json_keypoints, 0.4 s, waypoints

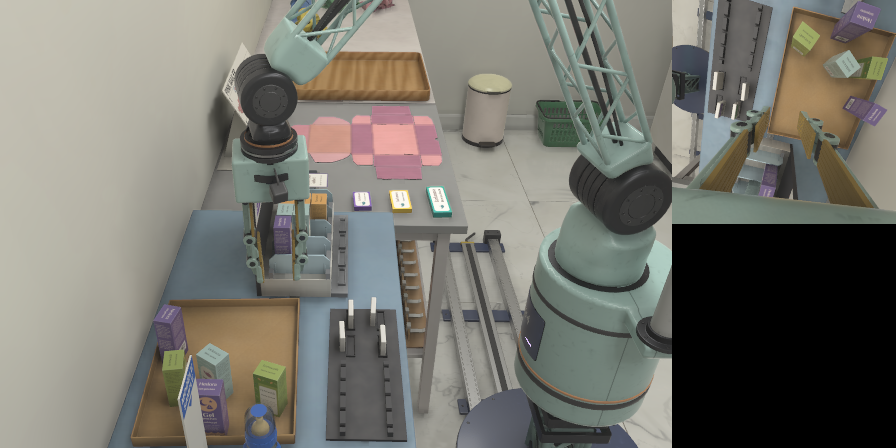R 668 145 192, -1 -2 -100, 99 12 -1, 51. Camera 556 1067 914, 1 -83 -56, -100 -1 0
{"arm": {"points": [668.9, 148.0, 311.8, 632.8, 141.0, 192.1, 703.5, 149.3, 191.5]}}

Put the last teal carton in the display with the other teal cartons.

{"arm": {"points": [740.2, 236.8, 288.7, 707.4, 249.6, 168.6, 773.5, 223.2, 168.8]}}
